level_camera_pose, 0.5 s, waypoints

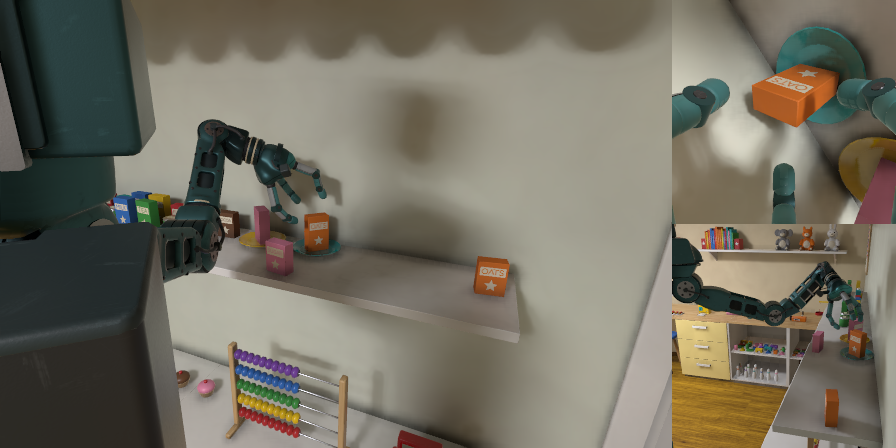R -74 225 846, 54 81 25, -84 52 15, 84, tips 0 -51 152, 43 25 152, -43 25 152. Camera 353, 1 31 95, 100 -2 0
R482556462554581525416552515084t500500500i500500500m500500500

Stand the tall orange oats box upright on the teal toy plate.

R475547459554580525416552515084
